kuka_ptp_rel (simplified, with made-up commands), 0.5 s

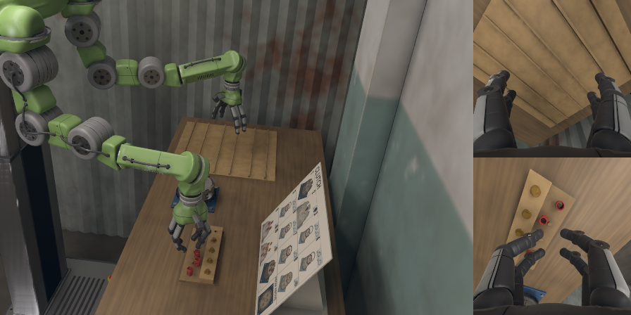R joints 16 5 73 18 141 118 -86, 554 -335 68, -1 1 -100, -87 -49 0, 26, tips 18 -21 147, 18 21 147, -18 21 147, -18 -20 147. L joints 16 19 59 27 48 -132 -12, 593 341 122, 0 0 -100, -71 71 0, 126, tips 18 76 146, 18 -76 146, -18 -71 147, -18 72 147. Torso joints 765. Base. Camera 716 -1354 975, -4 86 -51, 99 9 8

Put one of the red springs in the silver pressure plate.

R: PTP_REL {A1 4.13, A2 4.44, A3 -5.62, A4 0.06, A5 1.01, A6 -1.89, A7 -16.10}
L: PTP_REL {A1 0.02, A2 -0.09, A3 2.74, A4 -2.92, A5 -0.32, A6 0.50, A7 -0.34}
SET_torso({t1 -6.3})
